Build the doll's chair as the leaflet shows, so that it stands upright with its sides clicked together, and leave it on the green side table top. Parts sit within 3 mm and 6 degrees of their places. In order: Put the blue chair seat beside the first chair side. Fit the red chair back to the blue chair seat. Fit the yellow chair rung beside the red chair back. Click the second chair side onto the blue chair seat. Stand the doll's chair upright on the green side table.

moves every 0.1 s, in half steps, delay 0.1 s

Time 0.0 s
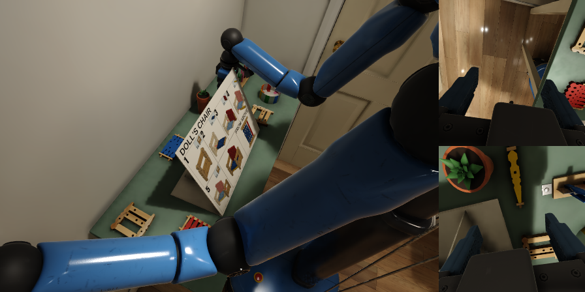C552 R517671453500600500543500590094e584629412 L439653270500600500543500590094e513618287

hold
R508496515
R519490537
R527484554
R528482561499500501500
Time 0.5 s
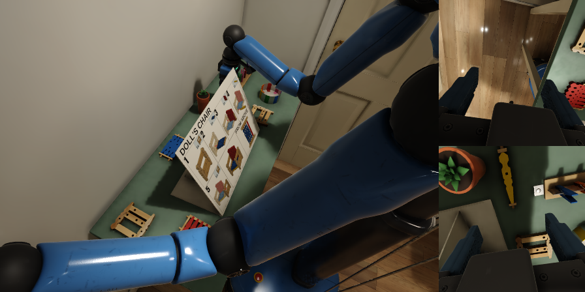C552 R520669459500600500543500590094e584629414 L439654270500600500543500590094e513618287

R511468554492506515500
R485446540482512534500
R476442524479514540500
R478452511482512534500
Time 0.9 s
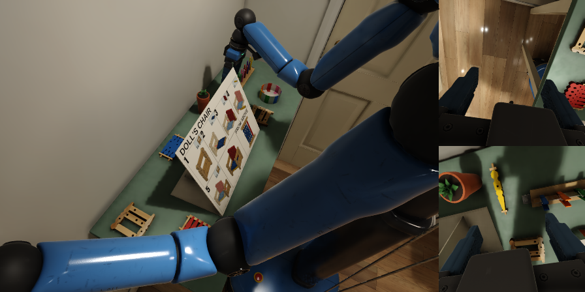C552 R520660469483598491547516587094e585628420 L439653270500600500543500590094e513618287

R484468506489506521500
R493486501495502510500
hold
hold
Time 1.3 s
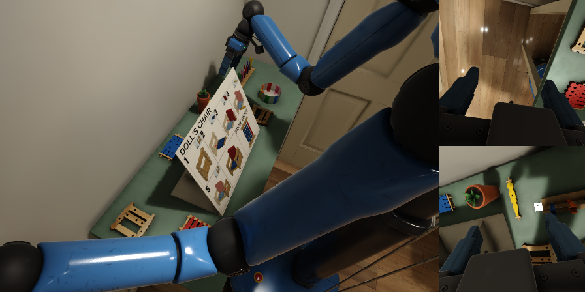C552 R518655470469594485547529583094e586627423 L439653270500600500543500590094e513618287

hold
B498503494
B493510480
B486519462
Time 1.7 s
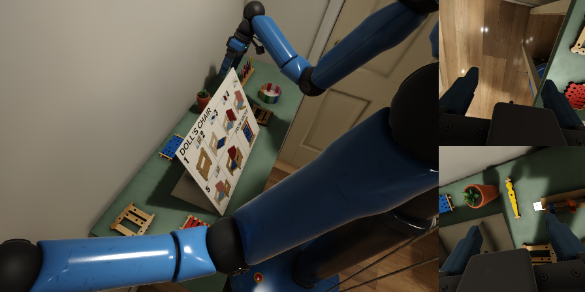C552 R519655471469594486548529583094e587627423 L438653271500600500544500590094e513618287

B481527449
R504494493 B478531442
B479531443
B482526450
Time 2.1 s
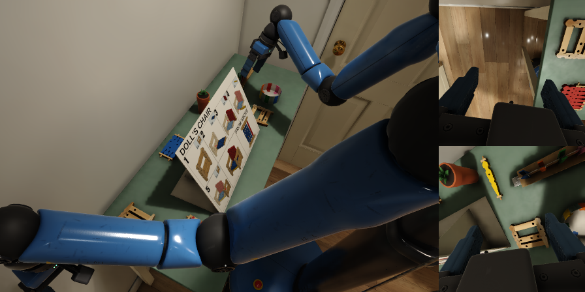C552 R544655468467594491561529574094e601627412 L432653284500600500558500582094e508618288

B488518464
B494508482
R498506511498500499500
hold
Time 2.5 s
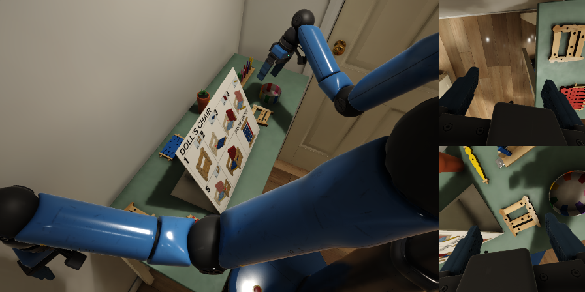C552 R557655464466594494567528568094e611627401 L428654291500600500565500576094e505618289

hold
hold
hold
hold
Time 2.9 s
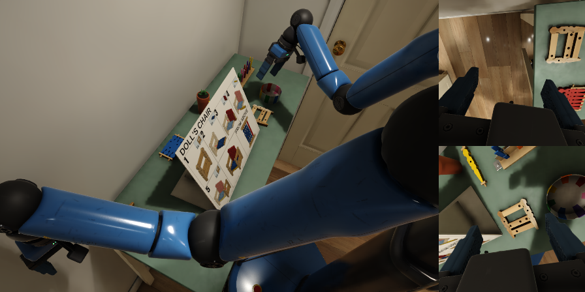C552 R557655466466594494567529568094e611627402 L429653293500600500565500576094e505618289

hold
hold
hold
hold
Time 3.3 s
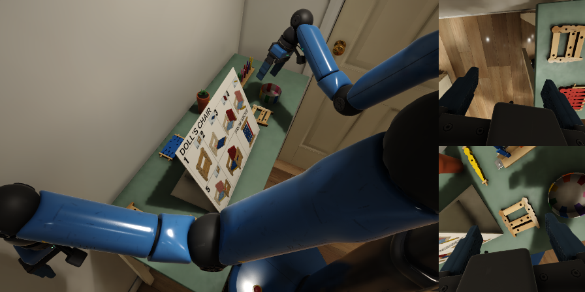C552 R557655465466594494567529568094e611627401 L428654292500600500565500576094e505618289

R501506498e500506500 L501506498e500506500
R501518498e500520500 L501520498e500520500
R501534498e500534500 L501536498e500534500
R500546500e501542498 L500546500e502542501
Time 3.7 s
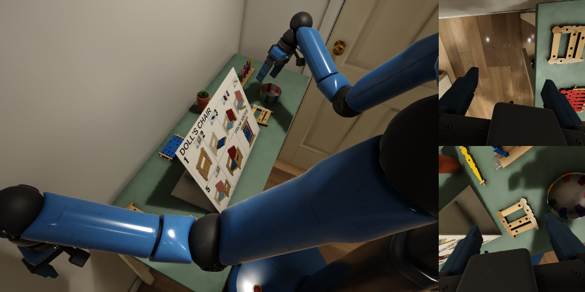C552 R557658465466594494567529568094e611629401 L429657292500600500565500576094e505620289

R499550502e501542498 L499548502e502542501
R499544502e500540500 L499542502e500540500
R500538500e500540500 L500538500e500540500
R501528498e498540503 L501528498e497538501
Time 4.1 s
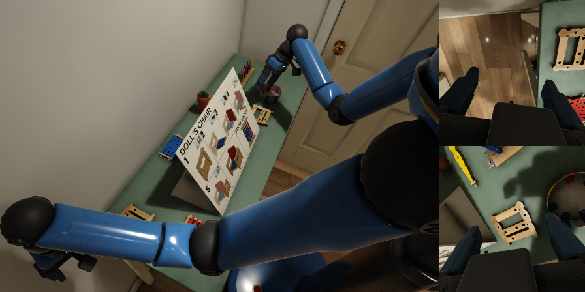C552 R557669465466594494567529568094e611638401 L428667292500600500565500576094e505629289

Re498524503 L501512498e497524501
hold
hold
hold
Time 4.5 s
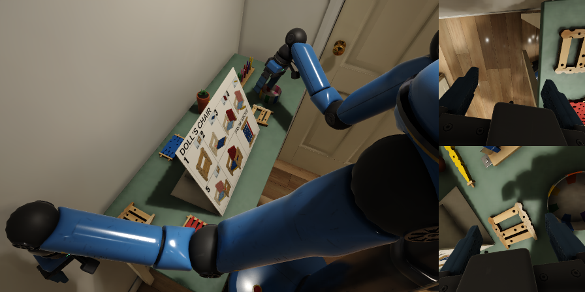C552 R557671465466594494567529568094e611644402 L428670292500600500565500576094e505635289

hold
L506508528507490497500
L510518557513480494500
L518524581518470490500
L524526599523464487500
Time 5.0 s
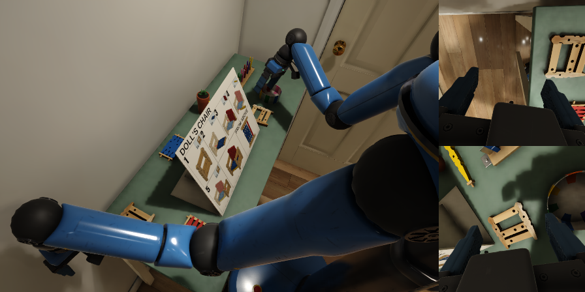C552 R557671465466594494567529568094e611644402 L430672298502600505559495581094e505635290

L528526611525460483500
L530524615526456479500
R500500500 L531522613525456476500
L534520613525456473500
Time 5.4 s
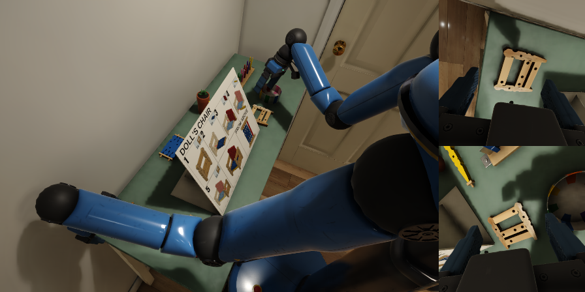C552 R557671465466594494567529568094e611644402 L435678322510596525530473592094e507636295

L538518613522456469500
L544516612520456465480
L551516608518458462500
L558514605517460459500
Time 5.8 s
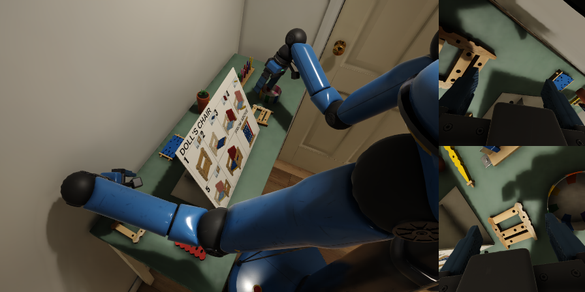C552 R557672465466594494567529568094e611644402 L444682347520587545490456589094e509637300

L559512603515460452500
L556512601512460448500
L546508594510460444500
L536504588507458442500
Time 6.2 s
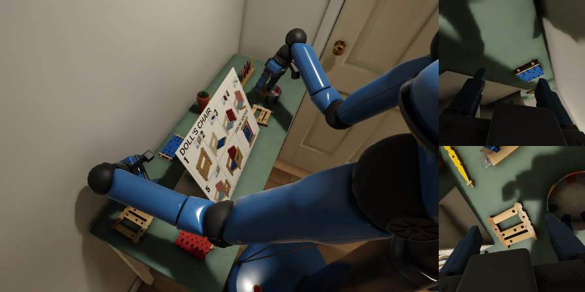C552 R557671465466594494567529568094e611644402 L457685370532572562448459575074e512637305

L522500576503460445500
L512498565501464448500
L504496548499472458500
L502496533498482470500
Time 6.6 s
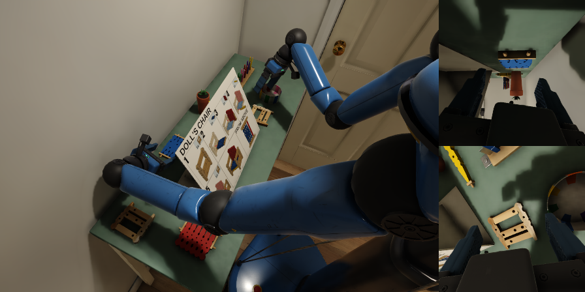C552 R557672465466594494567529568094e611644402 L462686388539555574416487553074e509634310

L499496516498490484500
hold
hold
hold
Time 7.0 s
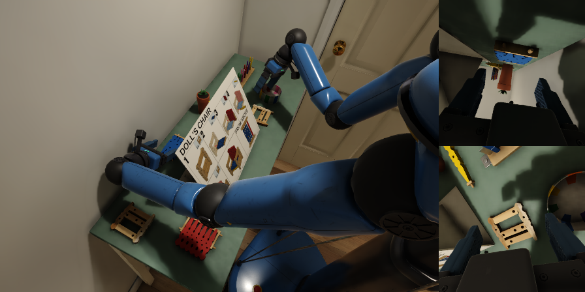C552 R557672465466594494567529568094e611644402 L463685392540550577411501546074e507632313

hold
hold
L501500498
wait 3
L500512500
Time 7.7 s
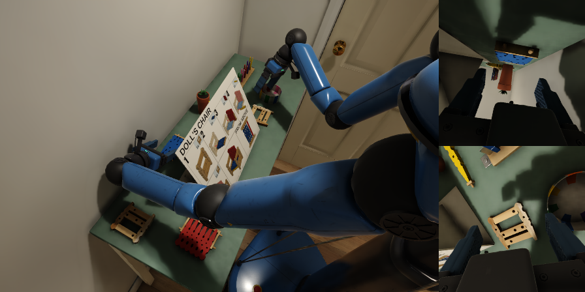C552 R557672465466594494567529568094e611644402 L463685392540550577411500546074e508632312

L502526501
L502530501
L501528498
L500526500502498501500
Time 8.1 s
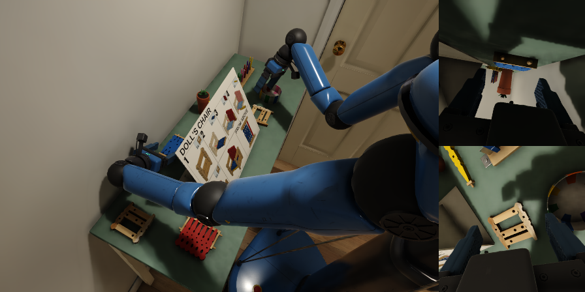C552 R557672465466594494567529568094e611644402 L463690392540550577411500546074e506631313

L500522500
L501512498500500500500
hold
L500502500
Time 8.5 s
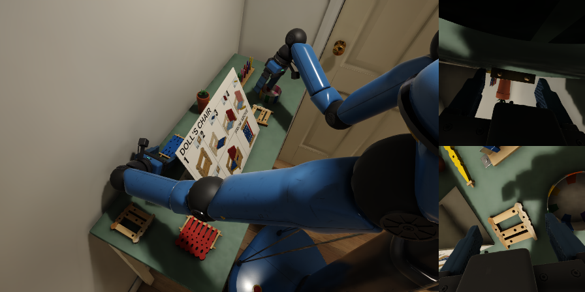C552 R557672465466594494567529568094e611644402 L463695392539549578411500545074e503628315

L500500500
L500498500500500500460
L501500498500500500460
L500500500500500500460
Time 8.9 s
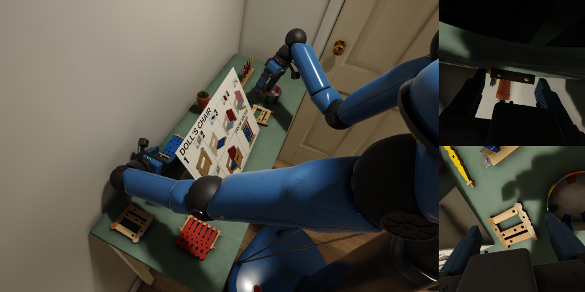C552 R557672465466594494567529568094e611644402 L463695392539550577411500545074e503628315

hold
L500500500500500500460
L501500498500500500490
L501498498500500500490
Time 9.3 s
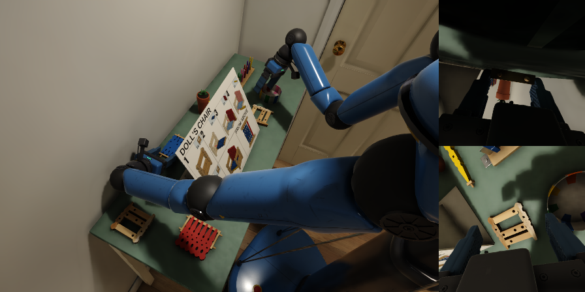C552 R557672465466594494567529568094e611644402 L463695392539549577411500545059e502627315

L500488500500500500490
L500476500
L504468498
L506460494
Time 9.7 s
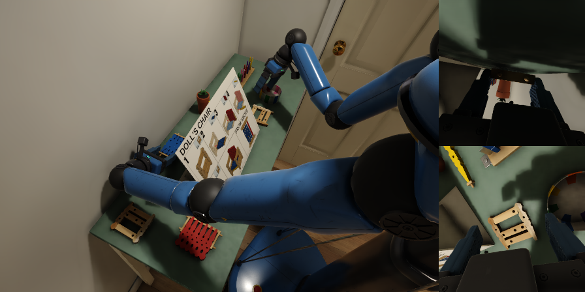C552 R557672465466594494567529568094e611644402 L463692392539550577411500545059e505630314

L513450477505502496500
L518440462508504496500
L512418460508508503500
L502398468508512513500
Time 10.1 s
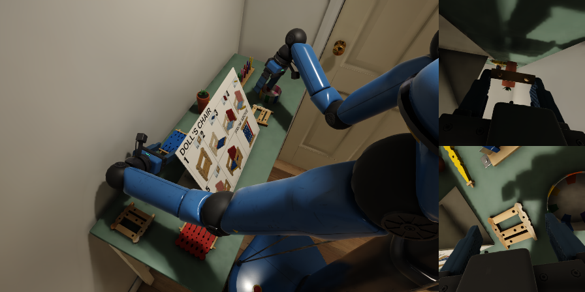C552 R557672465466594494567529568094e611644402 L465682387541547578411500546059e512636308

L494390472507514522500
L496388473505514525500
L495392475503510528500
L491400477503506528500
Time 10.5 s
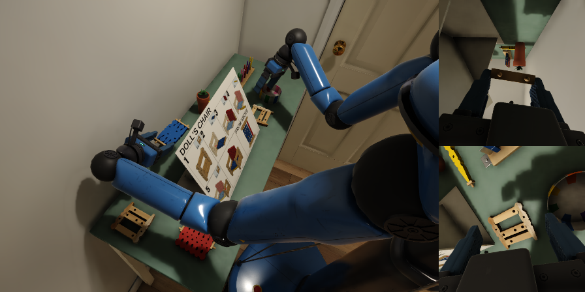C552 R557672465466594494567529568094e611644402 L465658380541550576417485554059e514639305

L493420481502504523500
L496444488502502516500
L497472493500500507500
L498492499
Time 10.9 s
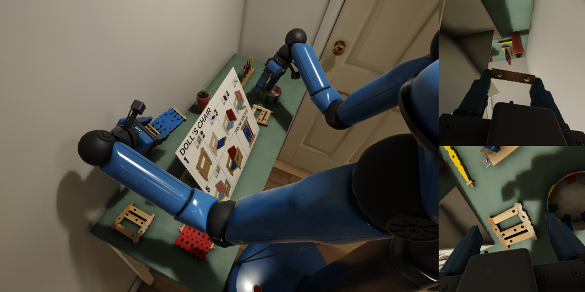C552 R557671465466594494567529568094e611644402 L464641376533556576423470556059e513638305

hold
hold
hold
R501490498e500492500 L501490498e500492500
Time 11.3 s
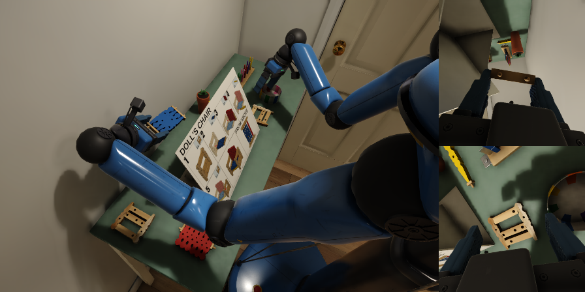C552 R557672465466594494567529568094e611644402 L463640376533557576423470556059e513638305

R501476498e500476500 L501474498e500476500
R500460500e500462500 L500460500e500462500
R500450500e499456502 L500450500e497456501
R500448500e498456503 L501448498e497456501
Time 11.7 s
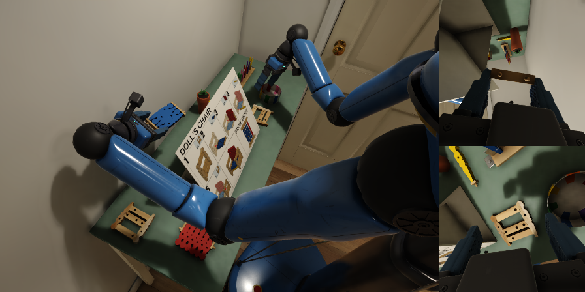C552 R557666465466594494567529568094e611639402 L463634376533557576423470556059e512633305

R500452500e499458502 L501452498e499458502
R501458498e500460500 L500458500e500460500
R501462498e500460500 L500462500e500460500
R502462501e500460500 L500462500e500460500
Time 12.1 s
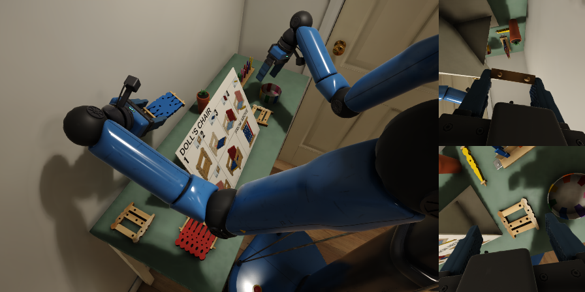C552 R557655465466594494567529568094e610629402 L463624376533557576423470556059e512623305

R502468501e501462498 L500468500e503462499
R500482500e502470497 L502482501e504472498
hold
hold
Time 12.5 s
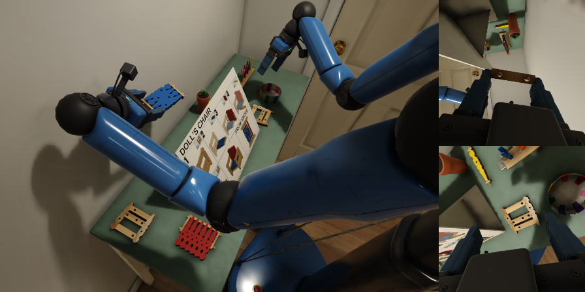C552 R557649465466594494567529568094e611621402 L463617376533557576423470556059e513615305

L500498500
R500498500
hold
L501498498 B501496501
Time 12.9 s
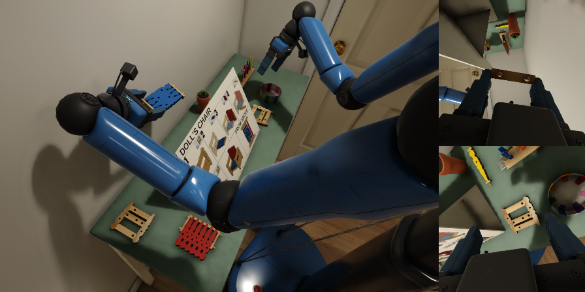C552 R557649465466594494567529568094e611621402 L463617376533557576423470556059e513615305

B503486502
B505473504
B508460506
B510450507
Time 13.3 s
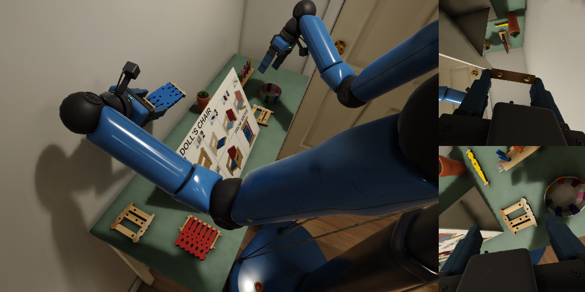C552 R558648468467594494567528569094e613621407 L465617379533556576422470555059e516615309

B512443507
B512442508
B512443508
B511449508
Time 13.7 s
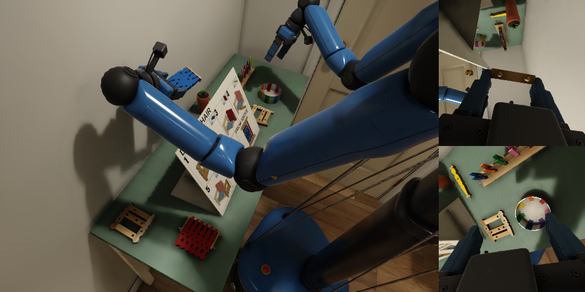C552 R568649491466594493565529570094e623621429 L477617400531557576421470554059e528615329

B509457507
B507467505
B504479503
B502492501
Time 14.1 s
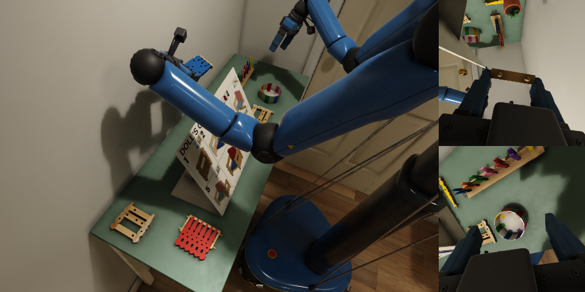C552 R574649509467594492564529571094e630621447 L485617415529557577420470552059e537615346

hold
hold
hold
hold
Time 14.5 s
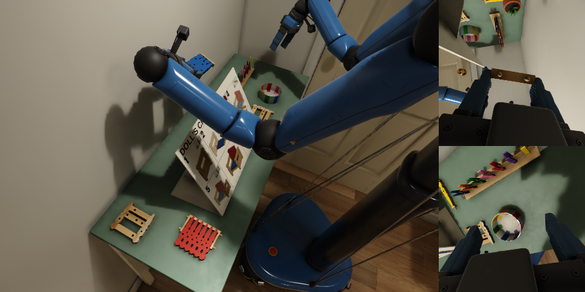C552 R574649510467594492564529572094e631621449 L485617416529557577420470552059e538615347

hold
hold
hold
hold
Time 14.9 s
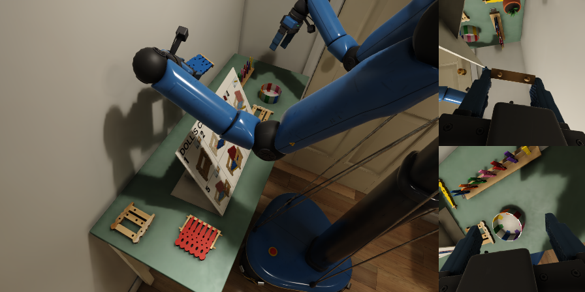C552 R574649510467594492564529572094e631621449 L485617416529557577420470552059e538615347

hold
R486484485495498511500 L515498516504508498500
R472470474488494523460 L537498544507516498500
R462458464482492534460 L555496570508520496500
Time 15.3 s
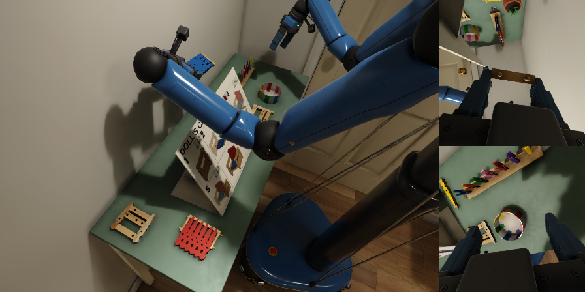C552 R573648508464593490562532571094e631621449 L486617417531555577421470554059e538615348

R455446457476490542460 L567494584512524494500
R454434451473486547460 L575494587515526493500
R455428447472486549460 L576492586515524493500
R457426441471488550469 L575492584513522492500
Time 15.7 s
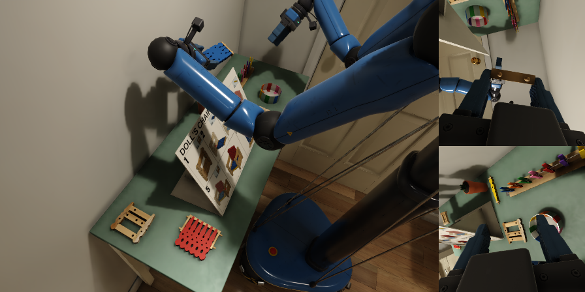C552 R563636499440575472543560568063e633622449 L501616435547548574431468564059e540614355

R461424442468488551500 L573492583513520492500
R466426448465488548500 L574492579512518491500
R473432455465490544500 L568494572510514493500
R482446467472492534500 L553496559508510496500
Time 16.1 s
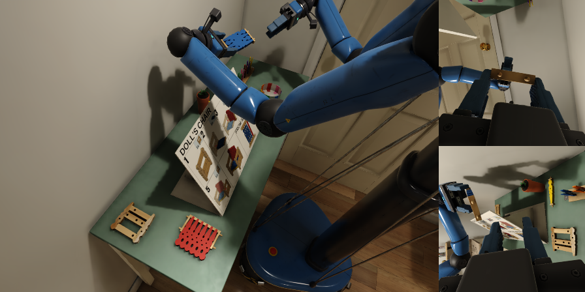C552 R554620487422539452510584553032e634622447 L517615454561538570440465572059e542612365

R488460476479494525500 L538494540505506496500
R493480485488498513500 L519496519
R498494493
hold
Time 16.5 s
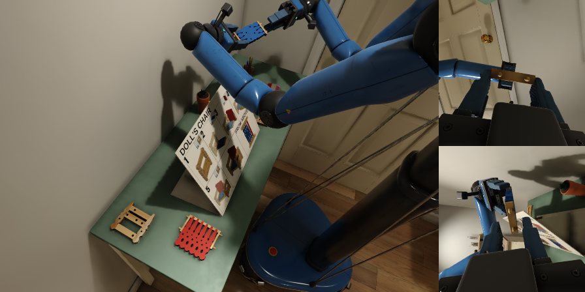C552 R551611482418515444491592539032e635623445 L526614463566533568443464573059e544611369

hold
R487504491
R474508481497498500500
R471508479
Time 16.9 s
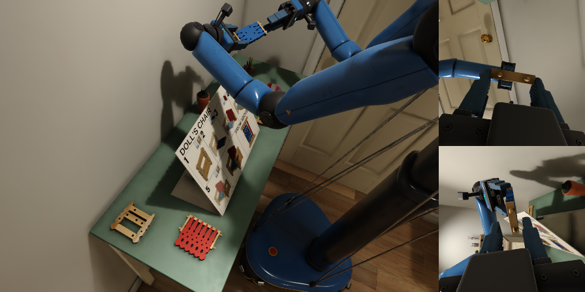C552 R550611480418515444491592539032e634623445 L526614463566533568442464573059e544611369

R471506479500500500500
R473506480 L501498498
R476504482500500500468
R485500489
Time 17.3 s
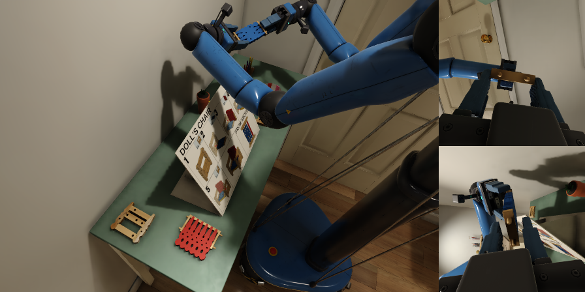C552 R543613476419514444490592538032e633624443 L526614463566533568442464573059e544611369

hold
R502500501
hold
hold
